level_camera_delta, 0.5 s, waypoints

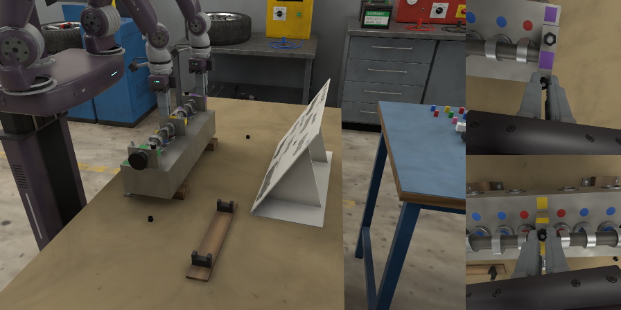R -208 433 1043, 1 100 0, 10 0 99, 12. L -109 432 1224, 0 100 0, 30 0 95, 12. Base. Camera 627, 0 49 87, 100 0 0

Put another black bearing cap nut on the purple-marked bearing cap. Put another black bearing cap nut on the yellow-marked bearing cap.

R496501496501633500488 L500499500499633499488 B500500500
